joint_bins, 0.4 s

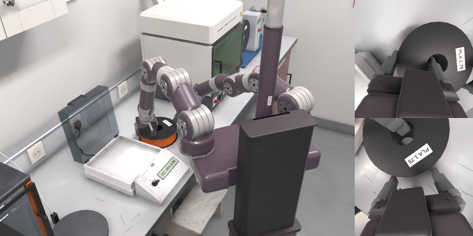R joints -23 79 27 20 42 48 -93, 563 139 46, 2 54 -84, 100 -4 0, 94. L joints 16 53 29 78 -52 -9 39, 560 304 52, 45 0 -89, 2 -100 1, 81. Torso joints 838. Camera -905 480 1112, 81 -19 -56, -26 -97 -4

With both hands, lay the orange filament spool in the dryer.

127 131 124 127 127 129 131 163 128 128 128 128 128 128 128 192 128
